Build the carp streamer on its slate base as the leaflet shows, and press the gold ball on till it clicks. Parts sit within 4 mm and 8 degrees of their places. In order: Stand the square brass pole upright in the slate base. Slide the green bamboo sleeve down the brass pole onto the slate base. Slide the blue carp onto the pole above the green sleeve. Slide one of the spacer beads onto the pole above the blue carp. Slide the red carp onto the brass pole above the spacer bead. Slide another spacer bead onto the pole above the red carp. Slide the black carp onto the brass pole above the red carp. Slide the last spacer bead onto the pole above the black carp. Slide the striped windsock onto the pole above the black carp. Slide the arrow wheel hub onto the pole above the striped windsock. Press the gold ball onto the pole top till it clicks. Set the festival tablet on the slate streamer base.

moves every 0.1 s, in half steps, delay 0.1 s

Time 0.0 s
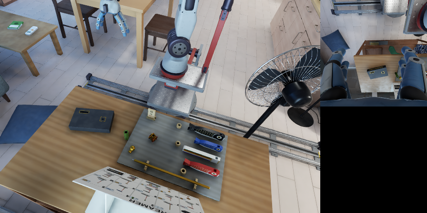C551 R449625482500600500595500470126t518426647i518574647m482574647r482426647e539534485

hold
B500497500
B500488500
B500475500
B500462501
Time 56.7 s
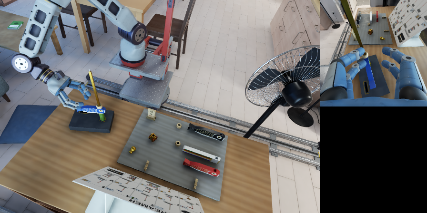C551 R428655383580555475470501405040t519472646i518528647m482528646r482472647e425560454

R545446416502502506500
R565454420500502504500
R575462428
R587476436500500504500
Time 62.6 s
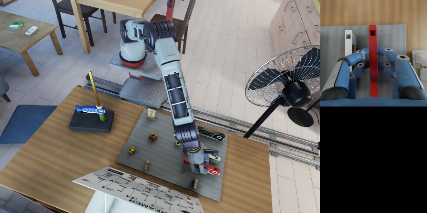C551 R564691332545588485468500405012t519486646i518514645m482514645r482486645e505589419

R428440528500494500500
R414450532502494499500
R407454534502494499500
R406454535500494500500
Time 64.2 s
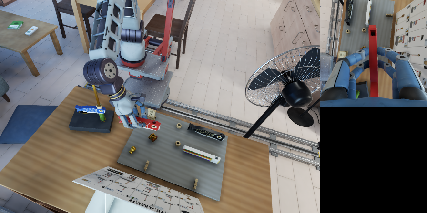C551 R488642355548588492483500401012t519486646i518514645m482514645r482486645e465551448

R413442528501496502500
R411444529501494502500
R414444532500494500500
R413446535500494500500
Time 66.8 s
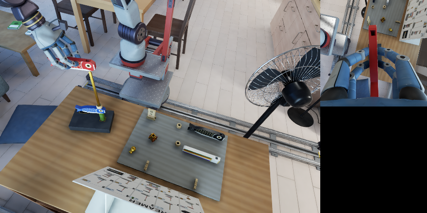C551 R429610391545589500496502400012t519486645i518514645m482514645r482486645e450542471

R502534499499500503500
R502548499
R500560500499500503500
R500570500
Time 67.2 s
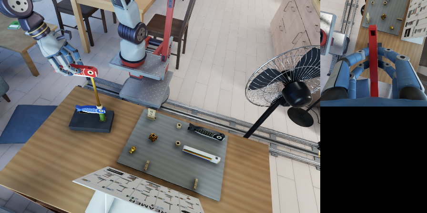C551 R429621391544590500496502400012t519486645i518514645m482514645r482486645e450543470

R500576500
R500580500
R500578500
R500578500
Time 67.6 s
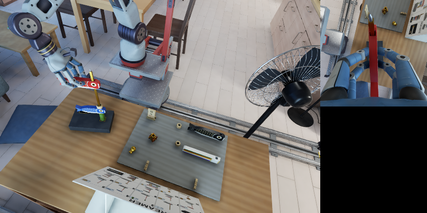C551 R429638391544590500496501400012t519486645i518514645m482514645r482486645e447545466

R500580500
R503576501499500503500
R503574501
R500560500
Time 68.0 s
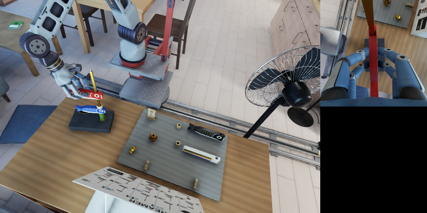C551 R430654391544590500496501400012t519486645i518514645m482514645r482486645e444548460

R498544501500500500500
R498530501
R500524500500500500500
R500512500
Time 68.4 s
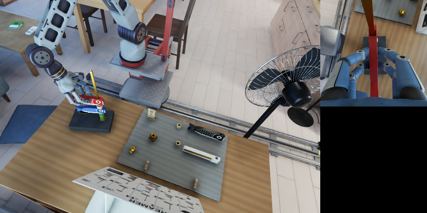C551 R429662391544590500496501400012t519486645i518514645m482514645r482486645e442551457

R500504500500500500500
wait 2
R500500500500500500500t500510495i500485494m500486494r500515493
Rt500501500i500499500m500499500r500501500
Rt500499500i500501500m500501500r500499500
hold
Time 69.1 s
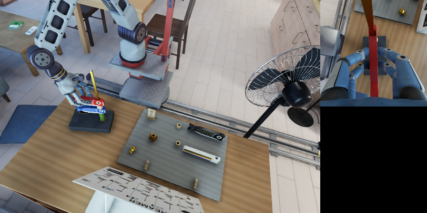C551 R429663391545589499496501400014t519485646i518515646m482515646r482485646e441551456

Rt500500499i500500499m500500499r500500499
Rt500499500m500500499r500500499
Rt500495500i500505500m500504500r500495500
Rt500493501i500507501m500507501r500492501
Ri500507501r500493501
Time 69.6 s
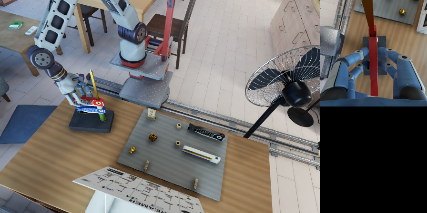C551 R430663391545590500496501400024t519479646i518519646m482519646r482480646e441551457

Ri500504501r500496501
hold
hold
R490478499t500496500i500504500m500504500r500497500
R482452495501500497500t500494500i500506500m500506500r500495500
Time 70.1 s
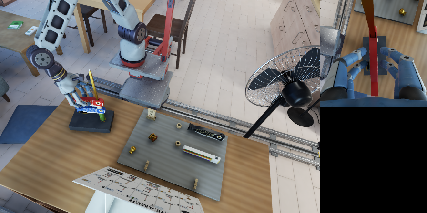C551 R430663391544590499496501400031t519477647i518523646m482523646r482476647e441551457

R486430478i500505500
R496420460500498496500t500498500
R509416444500496493500
R520424432502496492500
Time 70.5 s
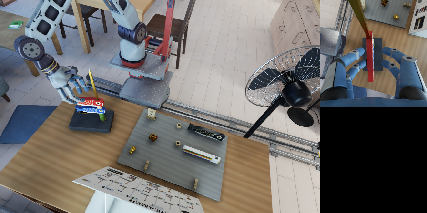C551 R427646385547588500497501400041t519471647i518529647m482529646r482472647e442551457

R547446429501496490500
R572472432500496488500
R591498439501496490500
R598518449501498490500
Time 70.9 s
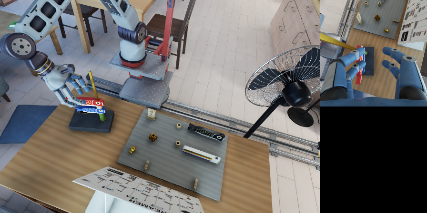C551 R437636372552585502500502400042t519471647i518529647m482529646r482471647e444553451

R600532459499498491500
R599540469499496491500
R600544481501496490500
R600548492500496488500
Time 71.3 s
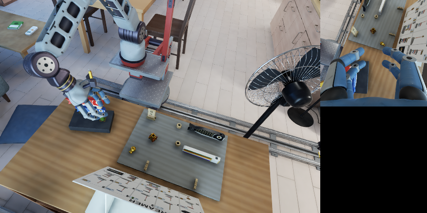C551 R459642363557582504503503400042t519471647i518529647m482529646r482471647e451557444

R599550502499496487500
R599550510500496486500
R597550518500494486500
R597550525500494486500
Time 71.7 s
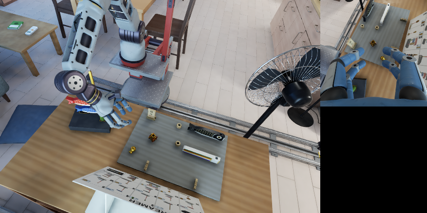C551 R481653363564576506507503400042t519471647i518529647m482529646r482471647e457559439

R595550529500494486500
R593550533502494484500
R592550536502494484500
R592550538501494483500
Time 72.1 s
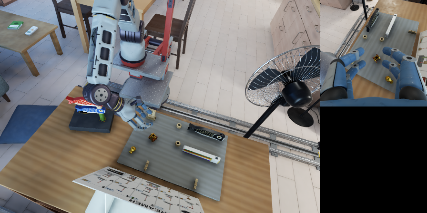C551 R505665370573568511513503401042t519471647i518529647m482529646r482471647e466562434

R591550541501494483500
R589550542499494484500
R588550543500494486500
R585548543502494484500
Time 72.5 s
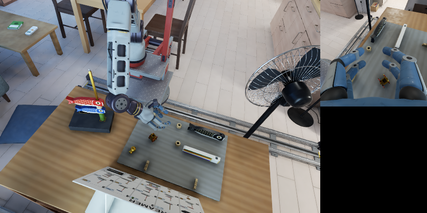C551 R522675378579559514517501401042t519471647i518529647m482529646r482471647e472565430

R573542539502494484500
R556532531500496488500
R533518517
R514508507501498497500
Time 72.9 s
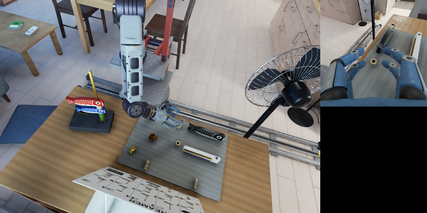C551 R538683387584551518521500402042t519471647i518529647m482529646r482471647e480571425

hold
R500502500
hold
hold
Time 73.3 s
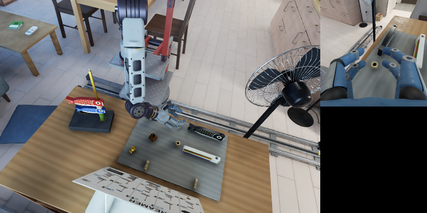C551 R540684388585550519522500402042t519471647i518529647m482529646r482471647e481573425

hold
R507516500
R514534500
R514542500
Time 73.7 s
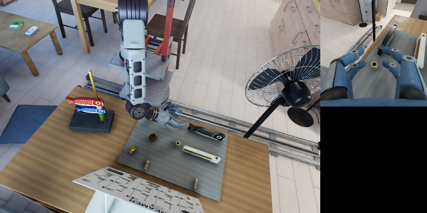C551 R541687388584550519522500402042t519471647i518529647m482529646r482471647e482573424

R513538501
R511536502
R511532502
R506520501
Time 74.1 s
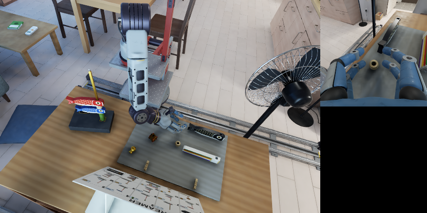C551 R544695388585550519522500402042t519471647i518529647m482529646r482471647e484580420

hold
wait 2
Rm500498501r500503500
Rm500495499r500506499
Rm500494499
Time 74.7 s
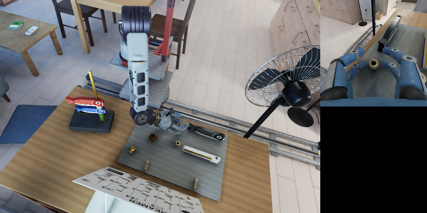C551 R545697388585550519522500402042t519471647i518529647m482527647r482474647e485581418

Rm500494499r500506499
Rm500494498r500506498
Rm500494498r500506498
Rm500494498r500506498
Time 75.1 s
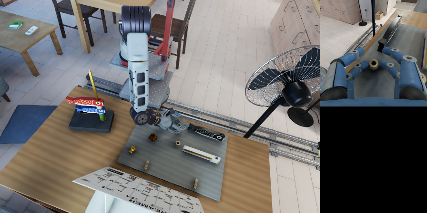C551 R545697388585550519522500402042t519471647i518529647m482520644r482481645e485581418

Rm500494498r500506498
hold
hold
R500478500
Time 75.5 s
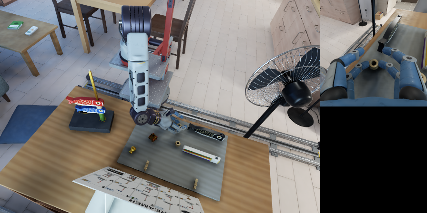C551 R545697388585550519522500402042t519471647i518529647m482519644r482482644e485581418

R497452499500502500500
R488428500
R478416502500504500500
R466406506500506500500
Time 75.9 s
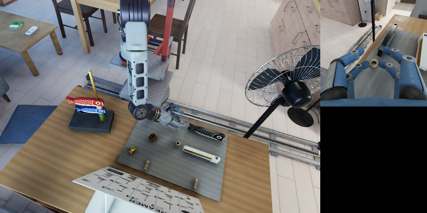C551 R542683388585550517520500402042t519471647i518529647m482519644r482482644e482571426

R456402505500506500500
R451402505500506500500
R449404507502508499500
R449404507502508499500
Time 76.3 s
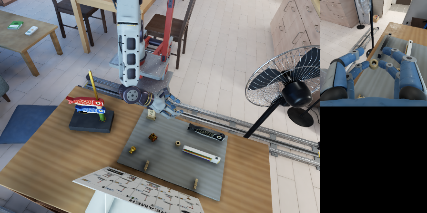C551 R532661390586550512514500401042t519471647i518529647m482519644r482482644e475556441

R448404505500508500500
R444406505500508500500
R439410506500508500500
R434416505500508500500
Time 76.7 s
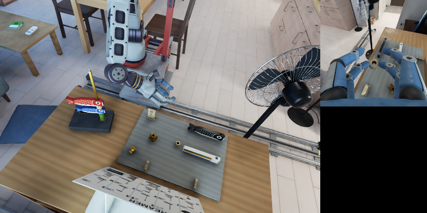C551 R519641391586550506507500400042t519471647i518529647m482519644r482482644e469546457

R428420503500510500500
R420430502502510499500
R413438502502512499500
R405452500500512500500
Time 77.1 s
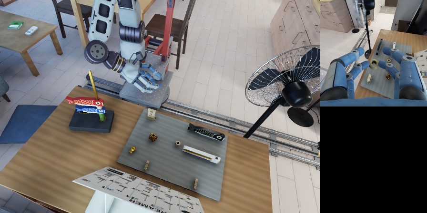C551 R502625391587550499499500400042t519471647i518529647m482519644r482482644e464541468

R398462501500512500500
R397468500500514500500
R397464500500516500500
R398464501500516500500
